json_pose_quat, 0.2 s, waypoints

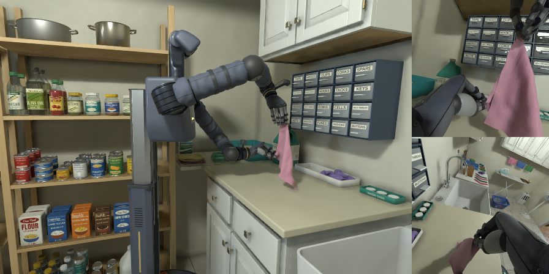R 546 41 1213, 28 3 -96, 12 -99 0, 0, tips 16 41 125, 21 52 126, 4 46 125, -13 47 122, -27 49 109. L 527 116 1039, 91 -14 -40, -37 -72 -59, 0, tips 14 -39 125, 22 -51 126, 4 -47 126, -12 -47 122, -27 -49 110. Base. Camera 288 -1078 1286, -9 99 -13, 100 10 1
{"right": {"position": [0.546, 0.041, 1.213], "rotation": [0.009, -0.988, -0.061, -0.141], "gripper": 0.000, "thumb": [0.016, 0.041, 0.125], "index": [0.021, 0.052, 0.126], "middle": [0.004, 0.046, 0.125], "ring": [-0.013, 0.047, 0.122], "little": [-0.027, 0.049, 0.109]}, "left": {"position": [0.527, 0.116, 1.039], "rotation": [0.146, -0.763, 0.343, -0.529], "gripper": 0.000, "thumb": [0.014, -0.039, 0.125], "index": [0.022, -0.051, 0.126], "middle": [0.004, -0.047, 0.126], "ring": [-0.012, -0.047, 0.122], "little": [-0.027, -0.049, 0.110]}, "base": [0.000, 0.000, 0.000]}

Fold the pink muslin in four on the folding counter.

{"right": {"position": [0.541, 0.039, 1.210], "rotation": [0.015, -0.984, -0.108, -0.140], "thumb": [0.016, 0.056, 0.119], "index": [0.020, 0.039, 0.122], "middle": [0.004, 0.043, 0.123], "little": [-0.028, 0.050, 0.109]}, "left": {"position": [0.523, 0.126, 1.043], "rotation": [0.131, -0.769, 0.369, -0.505], "thumb": [0.016, -0.058, 0.119], "index": [0.020, -0.040, 0.122], "middle": [0.004, -0.043, 0.123], "little": [-0.028, -0.049, 0.110]}}
